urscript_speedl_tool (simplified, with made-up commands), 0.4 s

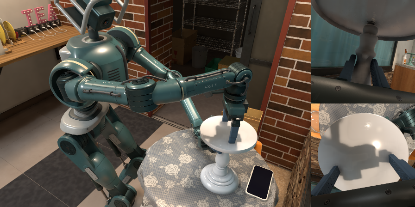R 249 546 684, 0 100 0, 5 0 100, 110. L 248 644 684, 23 -36 -90, -97 0 -24, 33. Base. Camera 1562, -1 54 84, 100 1 0

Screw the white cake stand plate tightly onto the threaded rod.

right: speedl(in_tool([-0.002, 0.000, 0.017, 0.00, 0.00, 0.41]), a=5)
right: rq_move(0)
left: speedl(in_tool([0.000, 0.000, 0.000, 0.00, 0.00, 0.00]), a=5)
left: rq_move(200)
set_base([0.000, 0.000, 0.000])
